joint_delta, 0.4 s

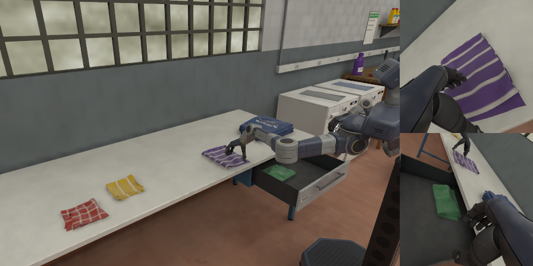R joints 87 44 -51 114 92 -101 -41, 362 -287 923, 11 17 -98, 56 80 21, 52, tips 15 14 124, 22 80 126, 4 80 125, -13 81 122, -27 83 109. L joints 58 86 -94 76 70 -50 27, 617 352 854, 1 0 -100, -100 -5 -1, 96, tips 15 9 124, 21 -102 125, 4 -103 125, -13 -104 122, -28 -102 104. Torso joints 489. Base. Camera -355 1397 1611, 72 -57 -40, -62 -79 0

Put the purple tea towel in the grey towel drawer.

R500499499499498501499501t500500500i500500500m500500500r500500500l500500500 L549504504560513493480500t500503499i500496499m500496500r500497500l500497498 B500500500
